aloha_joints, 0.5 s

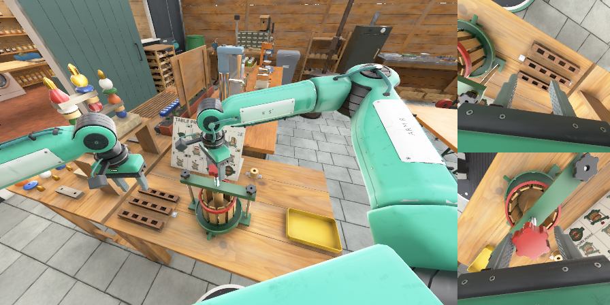R joints 107 28 -101 113 -77 81 151, 488 -57 298, 0 0 -100, 93 37 0, 64. L joints 89 50 -81 121 93 -97 -120, 484 201 293, 0 0 -100, 20 98 0, 51. Torso joints 680. Base. Camera 138 -19 697, 72 -18 -67, -23 -97 0
[1.548, 0.870, -1.417, 2.119, 1.622, -1.689, -2.088, 0.47, 1.866, 0.486, -1.771, 1.974, -1.352, 1.413, 2.635, 0.58, 0.680, 0.000, 0.000, 0.000]

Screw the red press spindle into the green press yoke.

[1.546, 0.871, -1.418, 2.120, 1.619, -1.687, -2.088, 0.47, 1.817, 0.486, -1.721, 1.973, -1.381, 1.462, 1.838, 0.58, 0.681, 0.000, 0.000, 0.000]
